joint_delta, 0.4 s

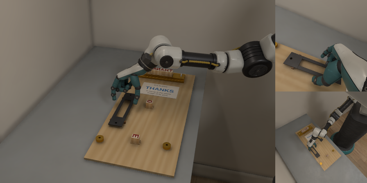R joints 25 27 73 22 -58 32, 582 -444 54, 17 26 -95, 84 -55 0, 43, tips 15 7 124, 15 86 125, 6 43 74, -10 40 66, -21 39 60. Torso joints 398. Base. Camera 785 439 654, -23 -81 -53, -96 27 1

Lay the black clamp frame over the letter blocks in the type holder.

R520490464517514448501t500500500m501500500r500500500l500500500 B500500500
